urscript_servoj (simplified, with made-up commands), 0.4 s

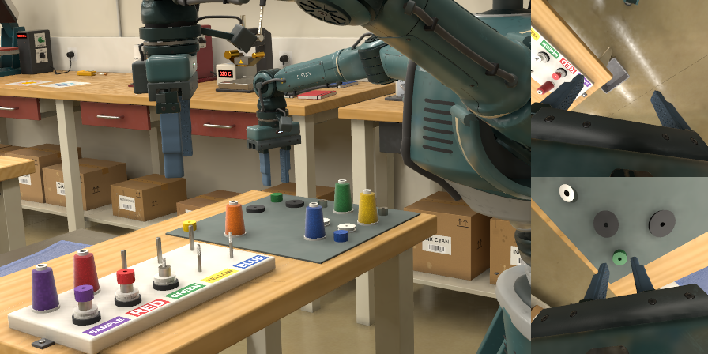R joints 95 81 -114 44 -75 77 -160, 333 -731 50, 0 0 -100, 85 52 0, 36. L joints 128 31 -111 95 -58 88 -123, 448 130 280, 0 0 -100, 0 100 0, 110. Torso joints 411. Base. Camera 339 1143 479, 1 -98 -22, -100 0 -5
right: servoj([1.6559, 1.4137, -1.9924, 0.7677, -1.3143, 1.3522, -2.7939])
right: rq_move(172)
left: servoj([2.2333, 0.5422, -1.9343, 1.6539, -1.0163, 1.5430, -2.1422])
left: rq_move(0)
set_torso([0.411])
set_base([0.000, 0.000, 0.0000])

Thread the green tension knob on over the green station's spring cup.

right: servoj([1.5989, 1.3974, -1.9993, 0.7493, -1.2671, 1.3081, -2.8058])
